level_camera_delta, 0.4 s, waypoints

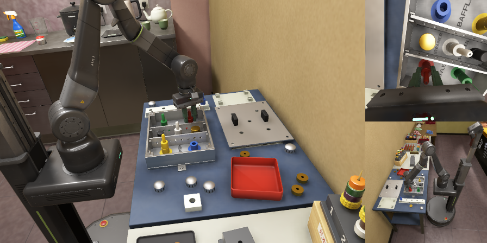R -26 562 879, 0 100 0, -92 0 -39, 24. Base. Camera 608, -5 54 84, 100 10 0

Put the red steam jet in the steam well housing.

R500503501500500500515 B500500500
